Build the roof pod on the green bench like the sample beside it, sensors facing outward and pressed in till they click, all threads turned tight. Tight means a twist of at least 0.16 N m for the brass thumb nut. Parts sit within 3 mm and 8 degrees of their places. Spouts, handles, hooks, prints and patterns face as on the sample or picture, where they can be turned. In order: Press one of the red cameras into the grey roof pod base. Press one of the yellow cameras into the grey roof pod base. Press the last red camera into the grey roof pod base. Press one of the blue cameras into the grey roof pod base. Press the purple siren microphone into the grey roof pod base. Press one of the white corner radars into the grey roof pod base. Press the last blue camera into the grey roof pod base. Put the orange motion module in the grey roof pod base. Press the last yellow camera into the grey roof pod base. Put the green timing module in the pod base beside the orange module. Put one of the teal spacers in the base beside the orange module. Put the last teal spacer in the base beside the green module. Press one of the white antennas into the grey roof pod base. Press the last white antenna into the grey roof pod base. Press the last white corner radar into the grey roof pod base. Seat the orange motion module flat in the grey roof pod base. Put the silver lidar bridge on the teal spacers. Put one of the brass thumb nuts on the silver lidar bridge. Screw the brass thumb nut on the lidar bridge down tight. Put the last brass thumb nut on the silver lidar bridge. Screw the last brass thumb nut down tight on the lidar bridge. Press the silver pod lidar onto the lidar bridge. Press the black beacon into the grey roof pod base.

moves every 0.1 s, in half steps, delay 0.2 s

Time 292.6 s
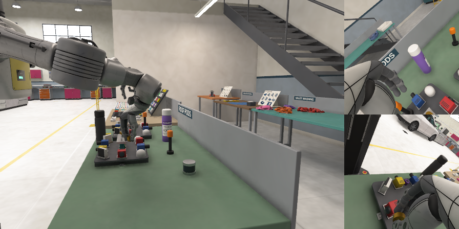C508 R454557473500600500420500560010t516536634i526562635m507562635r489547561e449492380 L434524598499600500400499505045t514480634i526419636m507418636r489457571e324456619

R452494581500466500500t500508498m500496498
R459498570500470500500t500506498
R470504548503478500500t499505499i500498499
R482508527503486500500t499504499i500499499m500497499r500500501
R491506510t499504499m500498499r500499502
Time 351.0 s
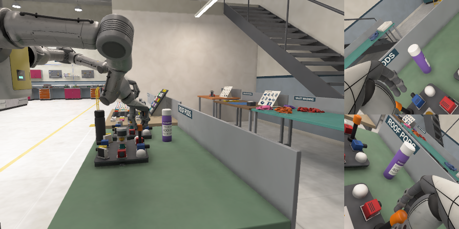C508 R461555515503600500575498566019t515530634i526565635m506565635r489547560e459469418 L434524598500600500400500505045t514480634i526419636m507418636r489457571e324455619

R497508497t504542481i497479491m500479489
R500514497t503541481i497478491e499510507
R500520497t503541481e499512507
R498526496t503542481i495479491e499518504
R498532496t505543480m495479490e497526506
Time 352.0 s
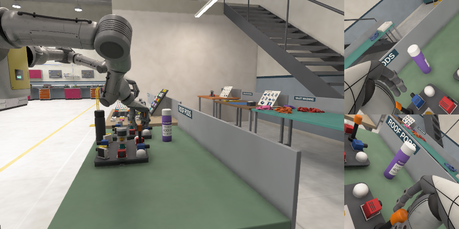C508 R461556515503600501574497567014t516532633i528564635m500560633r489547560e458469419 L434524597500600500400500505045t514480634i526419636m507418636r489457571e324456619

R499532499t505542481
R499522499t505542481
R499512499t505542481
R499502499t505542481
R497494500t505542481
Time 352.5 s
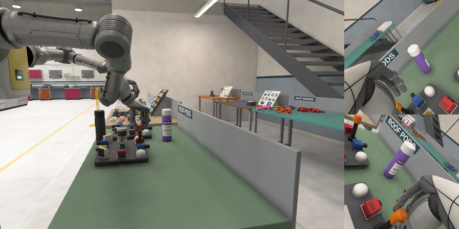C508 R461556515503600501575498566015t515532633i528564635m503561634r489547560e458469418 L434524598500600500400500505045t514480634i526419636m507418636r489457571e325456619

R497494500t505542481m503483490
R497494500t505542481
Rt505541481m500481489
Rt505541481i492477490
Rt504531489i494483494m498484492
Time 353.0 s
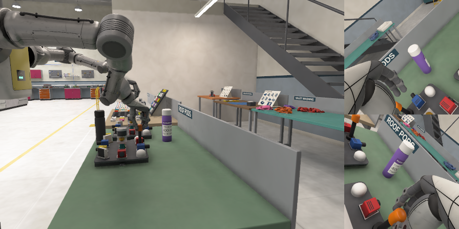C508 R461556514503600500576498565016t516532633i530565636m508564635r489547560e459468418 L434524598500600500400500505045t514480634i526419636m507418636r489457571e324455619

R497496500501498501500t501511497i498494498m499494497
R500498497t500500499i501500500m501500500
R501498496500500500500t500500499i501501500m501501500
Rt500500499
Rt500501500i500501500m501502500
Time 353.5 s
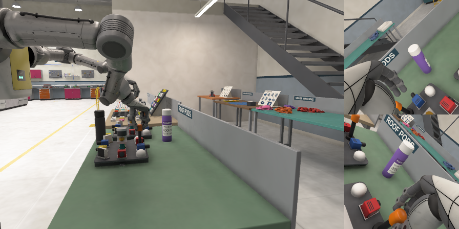C508 R461556514503600500576498565019t515530633i530567636m507564636r489547560e459468418 L434524598500600500400500505045t514480634i526419636m507418636r489457571e324455619

Rt500498500i500503500m501504500
Ri499505499m500506499r500499502
R499490499t499495500i498507499m500510499r500498505
R498476496t499494501i497508500m499510500r500499506
R500452492t499492500i497508500m499509500r500499506e503458494
R501432487t499491500i498509500m499509500r500499505e502438486
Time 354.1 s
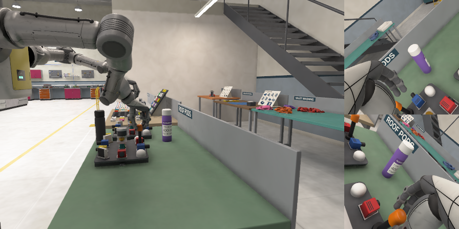C508 R461555514503600500576498565029t515527633i529572635m508571635r489546562e459468418 L434524598500600500400500505045t514480634i526419636m507418636r489457571e324455619

R511428461t498490500i499510500m500509500r500498504
R520438432500500503500t498490500i500510500m500510500r500499503
R526450414t498490500i500510500m500510500
R526456408500502503500t498490500i500511500m500511500e485454412
R526456408t498489500i499511500m500511500e479452412
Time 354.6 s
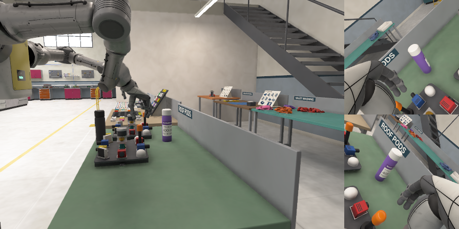C508 R464540507503600500576498565058t512513634i526587635m507587635r489543571e458455408 L434524598500600500400500505045t514480634i526419636m507418636r489457571e324455619

R526454411500502503500t498491500i500509500m500510500e473454417
R525460415499502504500t499495500
R524466419t500499500
R516478437i500501500
R510490458
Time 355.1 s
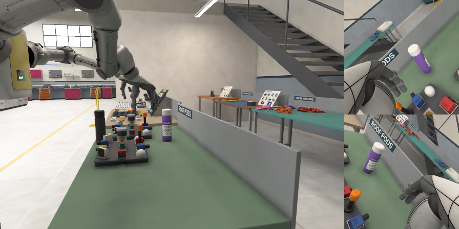C508 R472527481500600500577500564089t510498634i526603635m507603635r489544571e450441379 L434524598500600500400500505045t514480634i526419636m507418636r489457571e324456619

R505498480
hold
hold
R499498499
hold
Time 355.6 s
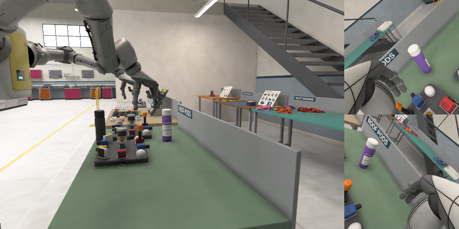C508 R474525473500600500577500564089t510498634i526604635m507604635r489544571e448440374 L434524598500600500400500505045t514480634i526419636m507418636r489457571e324456619

hold
hold
hold
hold
hold
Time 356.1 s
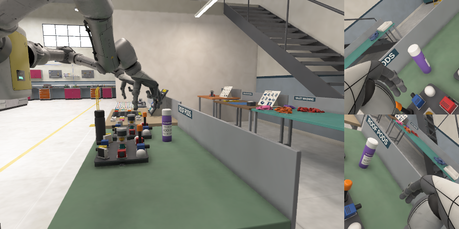C508 R474525473500600500577500564089t510498634i526604635m507604635r489544571e448440374 L434524598500600500400500505045t514480634i526419636m507418636r489457571e324456619

hold
hold
hold
hold
hold
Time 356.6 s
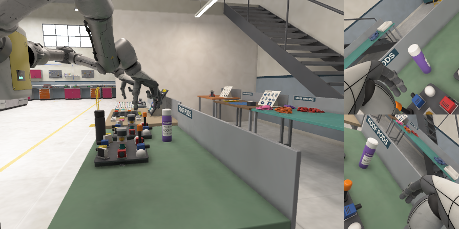C508 R474525473500600500577500564089t510498634i526604635m507604635r489544571e448440374 L434524598500600500400500505045t514480634i526419636m507418636r489457571e324456619

done
